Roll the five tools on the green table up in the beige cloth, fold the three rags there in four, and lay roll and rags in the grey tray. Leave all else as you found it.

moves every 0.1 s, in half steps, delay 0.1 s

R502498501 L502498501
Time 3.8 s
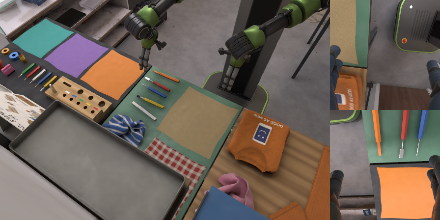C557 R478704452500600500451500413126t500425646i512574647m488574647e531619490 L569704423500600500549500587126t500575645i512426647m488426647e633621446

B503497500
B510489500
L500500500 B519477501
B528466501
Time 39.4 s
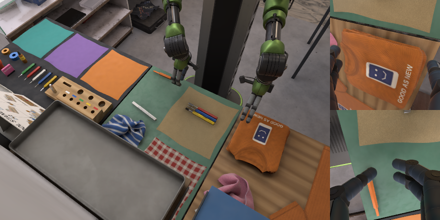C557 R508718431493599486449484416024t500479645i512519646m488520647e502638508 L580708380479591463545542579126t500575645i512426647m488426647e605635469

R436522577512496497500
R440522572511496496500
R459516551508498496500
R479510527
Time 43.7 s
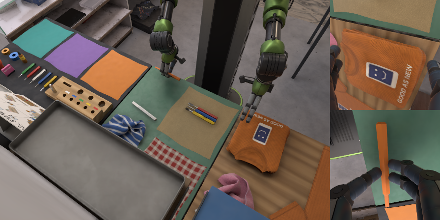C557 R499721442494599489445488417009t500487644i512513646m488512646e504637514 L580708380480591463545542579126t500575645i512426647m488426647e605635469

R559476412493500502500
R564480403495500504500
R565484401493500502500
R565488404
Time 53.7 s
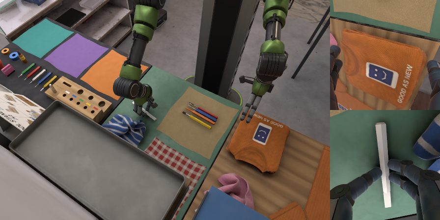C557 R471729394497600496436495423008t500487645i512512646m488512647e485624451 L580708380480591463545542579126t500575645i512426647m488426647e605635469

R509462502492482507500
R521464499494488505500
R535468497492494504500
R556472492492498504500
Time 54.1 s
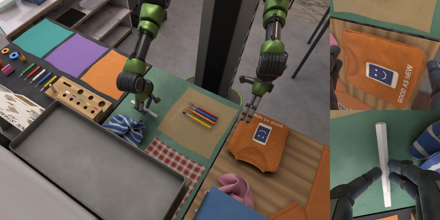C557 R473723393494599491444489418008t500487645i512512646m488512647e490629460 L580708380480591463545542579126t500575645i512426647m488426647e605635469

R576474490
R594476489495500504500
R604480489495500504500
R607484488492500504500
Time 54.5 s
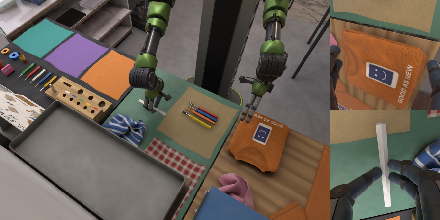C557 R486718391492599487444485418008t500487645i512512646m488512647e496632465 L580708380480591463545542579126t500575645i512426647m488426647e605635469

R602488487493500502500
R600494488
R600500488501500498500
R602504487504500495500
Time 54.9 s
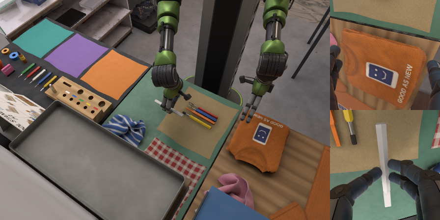C557 R502717389490598484445481419008t500487645i512512646m488512647e501633466 L580708380480591463545542579126t500575645i512426647m488426647e605635469

R605508487505500496500
R600510488504500495500
R591512489505500496500
R574512491504500495500
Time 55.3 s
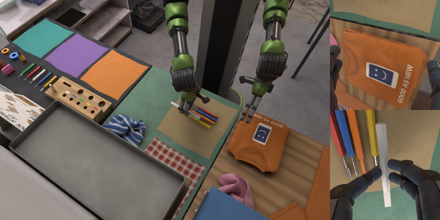C557 R520718386491599487444484418008t500487645i512512646m488512647e506630460 L580708380480591463545542579126t500575645i512426647m488426647e605635469

R556514492504500495500
R534516495
R518516496
R510516497
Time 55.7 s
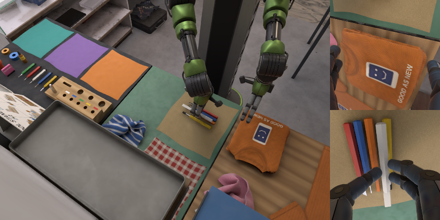C557 R531721385494599489444487418008t500487645i512512646m488512647e511626453 L580708380479591463545542579126t500575645i512426647m488426647e605635469

R506518499
R503520500
R502520501
R502514501
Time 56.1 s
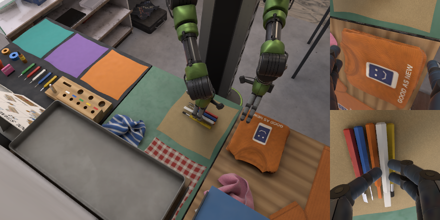C557 R532725384494599489444488418008t500487645i512512646m488512647e511624449 L580708380479591463545542579126t500575645i512426647m488426647e605635469

R502506501500500500500
hold
hold
hold
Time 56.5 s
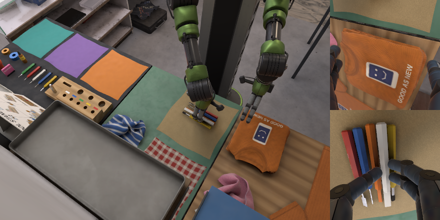C557 R533726384494599489444488418008t500487645i512513646m488512647e512623448 L580708380479591463545542579126t500575645i512426647m488426647e605635469

Rt500505498i500495498m500494498
Rt500499500i500499500m500499500
Rt500498500i500501500m500501500
Rt500497500i500503500m500503500
Rt500496500i500504500m500504500
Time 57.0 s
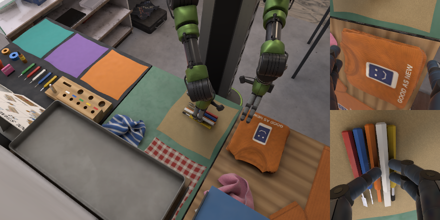C557 R533726384494599489444488418011t500486645i512514647m488514647e512623448 L580708380479591463545542579126t500575645i512426647m488426647e605635469

hold
Rt500496501
Rt500496501
hold
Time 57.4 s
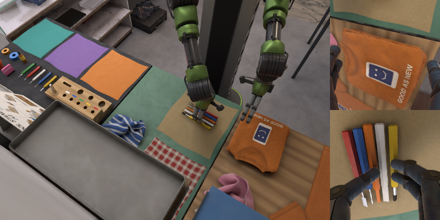C557 R533726384494599489444488418016t500484644i512517647m488517647e512623448 L580708380479591463545542579126t500575645i512426647m488426647e605635469

hold
Rt500497501
hold
Rt500497501
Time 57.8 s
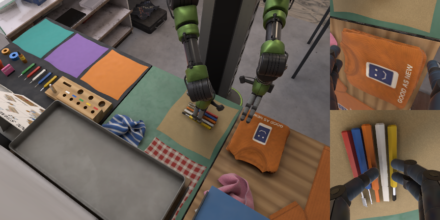C557 R533726384494599489444488418018t500482644i512517647m488517647e512623448 L580708380479591463545542579126t500575645i512426647m488426647e605635469

hold
R498498503t500492501i500505499m500506499 L499498502t500495500i500505500m500505500
R498484506499500502500t500490502i500505500 L495494494t500488500i500512500m500512500
R498470509496500502500t500489501 L490488487503500500500t500488500i500512500m500512500
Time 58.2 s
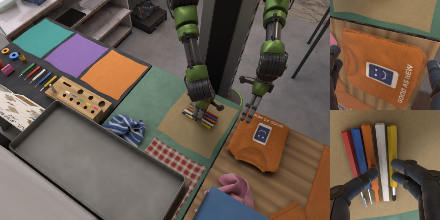C557 R532725384494599489444488418023t500479645i512519646m488519647e512624448 L580708380479591463545542579126t500572646i512429647m488429647e605635469

R498460509495500504500t500496501 L486484479t500489500i500511500m500511500
R494458508495500504500t500502500 L483484477504498498500t500489500i500511500m500511500
R489460504496502502500i500501500 L479486471504498498500t500489500i500511500m500511500
R482462501496504502500 L473486467506496499500t500489500i500511500m500511500
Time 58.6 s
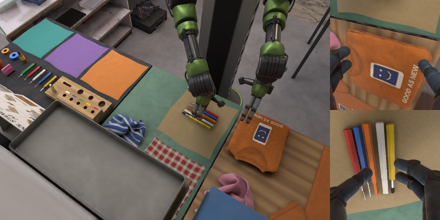C557 R532719385492599487444485418032t500474646i512522647m488523646e510628457 L578706376480591465544541580096t500558646i512444647m488444647e604637463

R471466498496504502500 L466486462504496501500t500489500i500511500m500511500
R462466494496506502500 L459486459504494501500t500489500i500511500m500511500
R455468493497506500500 L451486455504494501500t500489500i500511500m500511500
R450468490496506499500 L447488455506494499500t500489500i500512500m500512500
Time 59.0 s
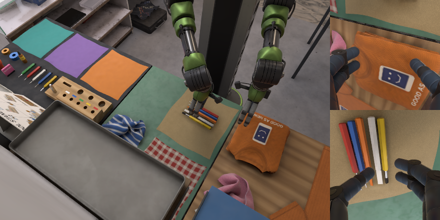C557 R527713384491598485442482420031t500475646i512523647m488523646e508630460 L572704369481592467542538582070t500544646i512457647m488457647e602638453

R446472489497506500500 L444488455506496499500t500489500i500512500m500512500
R444474488496506502500 L444490455506496499500t500488500i500512500m500512500
R447478487496506502500 L446492459504496501500t500488500i500512500m500512500
R451480488 L449494461504494501500t500489497i500508498m500508498
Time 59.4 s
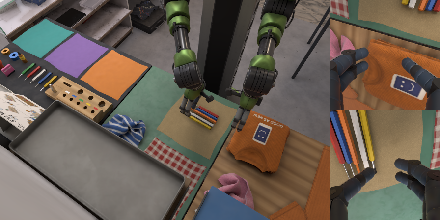C557 R518708381490598483439481423031t500475646i512523647m488523646e505631462 L562702361483594469540535585044t500531646i512470647m488470647e597638441

R454482488500504500500 L451496468506494499500t500496500i500504500m500504500
R457484487501504498500 L455496471506496499500t500491497i500507498m500507498
R458486489502504497500 L455498473506496499500t500482494i500514496m500514496
R461488488504504498500 L455498473506496499500t500495499i500504499m500504499
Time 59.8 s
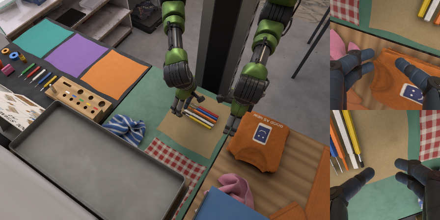C557 R510706379491598483437481425031t500475646i512523647m488523646e502630460 L554702355484595472537532587025t500521644i512478646m488478646e592637432

R461486488504504498500 L455498473507496498500t500507503i500496502m500496502
R462486487504504498500 L455498476507496498500t500512504i500492503m500492503
R461488488504504498500 L456498479507498498500
R462490487504504498500 L456498482507498498500
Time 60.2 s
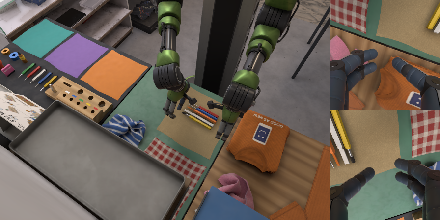C557 R503704377492599486435484426031t500475646i512523647m488523646e500628456 L546702350486596475535528589027t500523645i512478646m488478646e587635423

R462492487502504497500 L456498482505496496500
R464492485502504497500 L458498483504496498500
R464494485504504498500 L458500486506496499500
R468494486504504498500 L460500490506498499500
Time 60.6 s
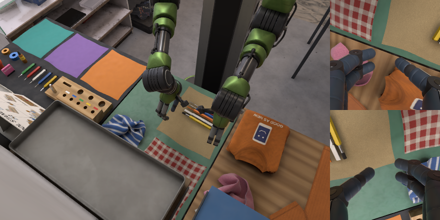C557 R496702374493599488433487427031t500475646i512523647m488523646e497626451 L538702347488597478534524591030t500524645i512477647m488477647e582632416

R479496491 L472500494
R490498497 L487498498
hold
hold
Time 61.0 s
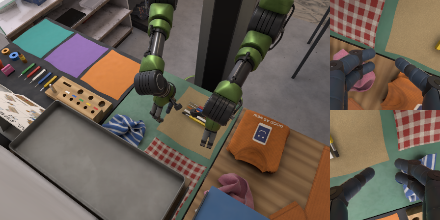C557 R493702372494599490432489428031t500475646i512523647m488523646e495624449 L534702345489597481534522592030t500524645i512477647m488477647e579631413

hold
R500498503
hold
R499504502 L499504502
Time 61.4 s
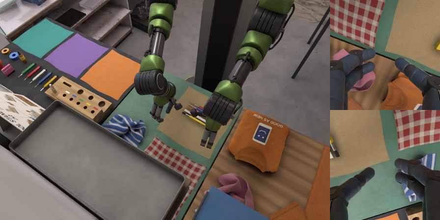C557 R493702372494599490432488428031t500475646i512523647m488523646e495624449 L534702345489597480534522592030t500524645i512477647m488477647e579631413

R500516503e500516497 L500516503e498516496
R500534503e500534497 L500534503e498534496
R500552503e498548496 L500552503e496548495
R502560501e498548493 L502560501e496550495
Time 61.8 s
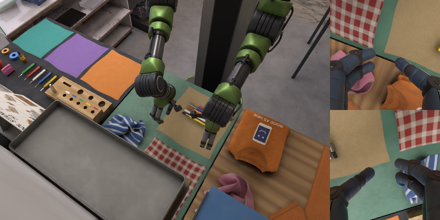C557 R493707372494599490432488428031t500475646i512523647m488523646e495629449 L534707345489597480534522592030t500524645i512477647m488477647e579635413

R500560500e498546493 L500558500e496548495
R500554500e499548494 L502554501e498548496
R500548503e500550497 L500548503e498550496
R500546503e498552499 L500546503e498550496
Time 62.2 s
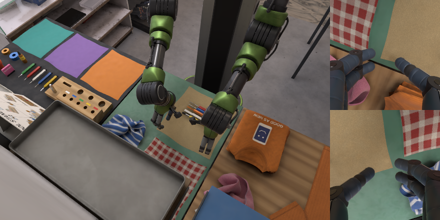C557 R493717372494599490432488428031t500475646i512523647m488523646e495638448 L534718345489597480534522592030t500524645i512477647m488477647e579644413

R502538504e499554502 L500538503e498552499
R500522503e500538500 Le500536497
hold
hold
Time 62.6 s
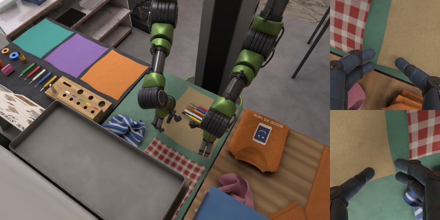C557 R493722372494599490432488428031t500475646i512523647m488523646e496645449 L534722345489597480534522592030t500524645i512477647m488477647e579652413

hold
R500500503 L500500503
hold
L499500502501500498500
R500510500504496498500 L500508500506504495500
R501520498508490496500 L500518500512508491500
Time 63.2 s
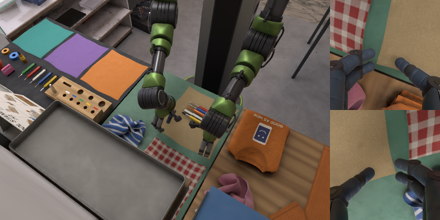C557 R493723372494599490432488428031t500475646i512523647m488523646e495645448 L534723345489598481534522592030t500524645i512477647m488477647e579651412

R500526497512488494500 L501526498517512488500
R501526498512486494500 L501526498517514488500
R500522500509490494500 L500522500516510489500
R500518503506492495500 L500518503513506492500
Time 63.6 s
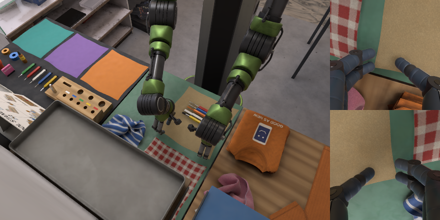C557 R493727371498600496437495422031t500475646i512523647m488523646e494638439 L534727345495599491541511591030t500524645i512477647m488477647e573646404

R500514503505496496500 L500514503510504493500
R499510504505498496500 L500510503509504494500
L499506502506502495500
R499504504
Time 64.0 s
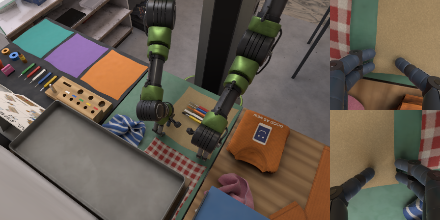C557 R493730371500600500439500421030t500476646i512523647m488523646e493632433 L534730345499600497544503590029t500524645i512477647m488477647e570642399

hold
Lt500501501
hold
Rt500504500i500497500m500497500 Lt500498501i500503500m500503500
Rt500505500i500495500m500496500 Lt500496501i500505500m500505500
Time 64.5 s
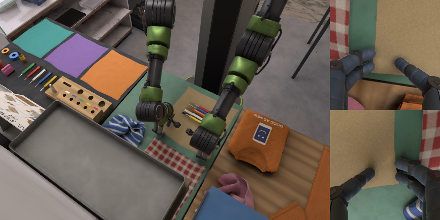C557 R493730371501600500439501421030t500476646i512523646m488523646e493631432 L534730345500600499544501590029t500523645i512478647m488478647e569641398

R501502506m500496500 Lm500505500
Rt500505500i500495500m500496500 L502504501499500502500t500495500i500505500m500505500
Rt500505500i500495500m500496500 Lt500494500i500505500m500505500
Rt500505500i500495500m500496500 Lt500494500i500505500m500505500
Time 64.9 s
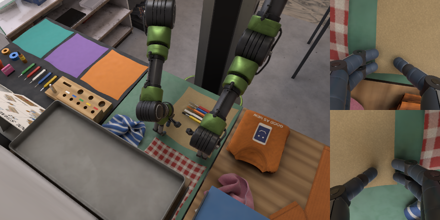C557 R493730372501600500439501421020t500481646i512517647m488518646e493632433 L534729345500600499544501590019t500520646i512483647m488483647e569641398

Rt500505500i500495500m500496500 Lt500494500i500505500m500505500
Rt500506500i500495500m500496500 Lt500494500i500505500m500505500
Ri500495500m500496500 Lt500494500i500505500m500505500
Rt500506500i500495500m500496500 Lt500494500i500505500m500506500
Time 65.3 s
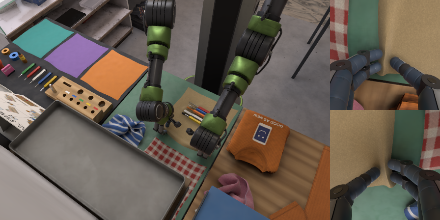C557 R493730372501600500439501421010t500486646i512511647m488514646e493632433 L534729345500600499544501590009t500515646i512489647m488489647e569641398

Rt500506500i500495500m500496500 Lt500494500i500505500m500506500
Rt500506500i500495500m500495500 Lt500494500i500505500m500506500
Rt500506500i500495500m500495500 Lt500494500i500506500m500506500
Rt500506500i500495500m500495500 Lt500494500i500506500m500506500
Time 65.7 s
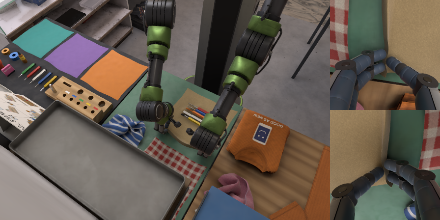C557 R493729372501600500439501421000t500491646i512506647m488509647e493632433 L534729345500600499544501590000t500510646i512494647m488495647e569641398

Rt500506500i500494500m500495500 Lt500493499i500506499
Rt500507499i500494499m500495500 Lt500495498i500504498m500504498
Rt500503499m500494500 Lt500489495i500509496m500509496
Rt500506497m500498499 Lt500483492i500513494m500513494
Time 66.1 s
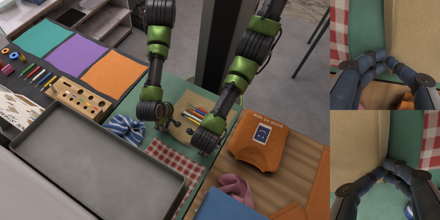C557 R493729372501600500439501421000t500492647i512506648m488505647e493632433 L534729345500600499544501590000t500509647i512495648m488497648e569641398

Rt500512495i500489496m500494497 Lt500481491i500515493m500515493
Rt500518491i500486493m500490494
Rt500520490i500484492m500488494
hold
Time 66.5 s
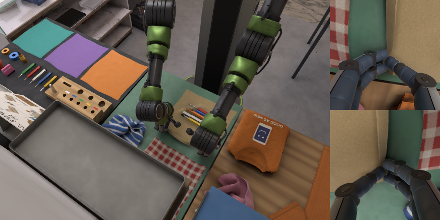C557 R493729372501600500439500421000t500492646i512505648m488504646e493632433 L534729345499600499544501590000t500509646i512496647m488498647e569641398

L500504503
hold
R501504506
L502506504
hold
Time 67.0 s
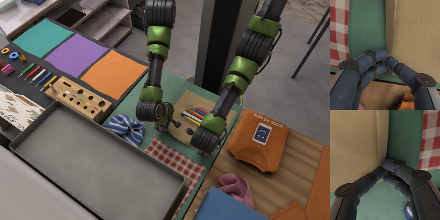C557 R493729372501600500439500421000t500492646i512505648m488504646e493632433 L534729345499600499544501590000t500509646i512496648m488498647e569641398

R502506507
L502504504
hold
R501504508 L502506507
hold
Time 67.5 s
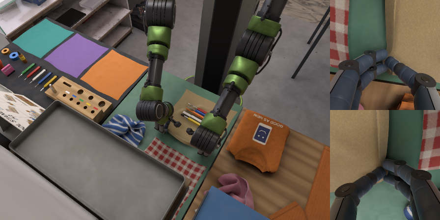C557 R493729372501600500439500421000t500493646i512505648m488504646e493633434 L534729345499600499544502590000t500508646i512495648m488498647e570642399

hold
hold
hold
R502498507496498505500 L504498505495500504500
R503490510490498507500 L504490508487500508500
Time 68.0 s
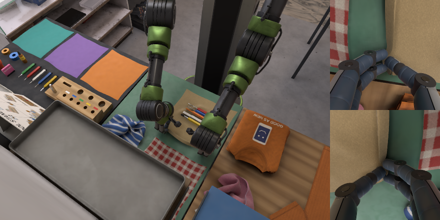C557 R493729372501600499439500421000t500493646i512505648m488504646e493634434 L534729345499600498544502590000t500508646i512495648m488498647e570642399

R504482511486500509500 L506482512482500511500
R505474514484500508500 L508476513479500511500
R506472515483500510500 L506472515479500511500
R508472516482500511500 L508472516479500511500
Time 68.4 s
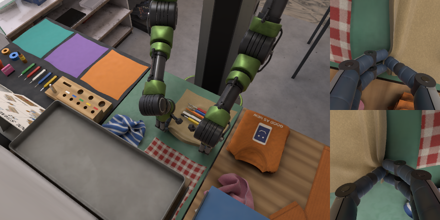C557 R494726373496600492440491421000t500493646i512505648m488504646e496644448 L535726347493599488543514589000t500508646i512496647m488497647e577650410

R510472520482500511500 L508470519479500511500
R512470524482500511500 L513470522479500511500
R515470529479500511500 L513470525479500511500
R516472532479500511500 L515472529480500510500
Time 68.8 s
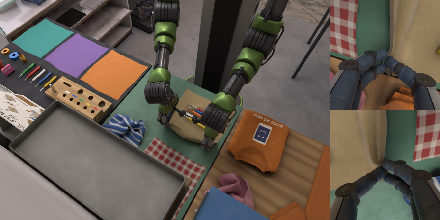C557 R496721376489598481441478422000t500493646i512505648m488504646e499651460 L537721349486596476542528586000t500508646i512496647m488497647e584655422

R519476535480500510500 L517476530483500510500
R518478536483500510500 L519478532484500508500
R519482537486498509500 L519482535487502508500
R523484540486498509500 L521484539488502506500
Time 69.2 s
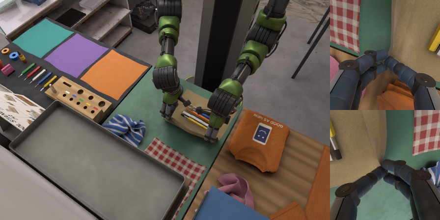C557 R498717381484594471442467425000t500493646i512505648m488504646e501655470 L539717354482593467540538583000t500508646i512496647m488497647e589657430

R525486544486498509500 L523486543488502506500
R525488547486498509500 L523488543488502506500
R519492535 L519492532
R508496519495500504500 L510496517
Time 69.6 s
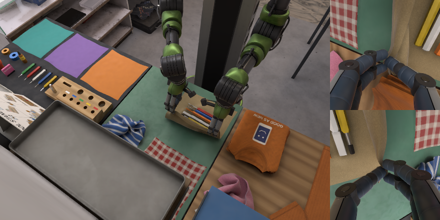C557 R503715389479590461446456428000t500493646i512505648m488504646e502658485 L543715361477589460540546579000t500508646i512496647m488497647e597659442

hold
hold
hold
hold
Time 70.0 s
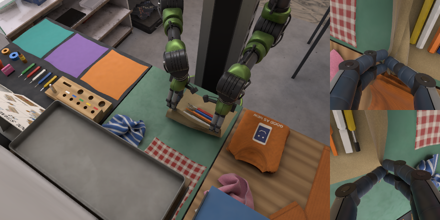C557 R503714389478589460446455429000t500493646i512505648m488504646e502658485 L544715362477588459540547579000t500508646i512496647m488497647e597659443

hold
hold
hold
hold
